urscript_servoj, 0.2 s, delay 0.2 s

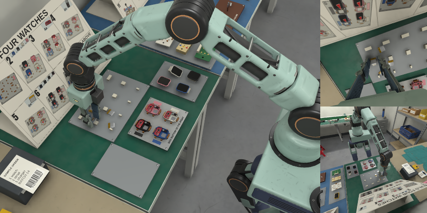R joints -3 56 9 76 -10 48 19, 626 89 28, 1 0 -100, -8 -100 0, 28. Torso joints 367. Base. Camera 114 636 1114, 26 -51 -82, -90 -44 0
servoj([-0.0503, 0.9790, 0.1625, 1.3306, -0.1827, 0.8385, 0.3403])
rq_move(203)
set_torso([0.367])
set_base([0.000, 0.000, 0.0000])

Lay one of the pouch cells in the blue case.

servoj([-0.0520, 0.9803, 0.1597, 1.3316, -0.1807, 0.8352, 0.3479])
rq_move(227)
set_base([0.000, 0.000, -0.0001])
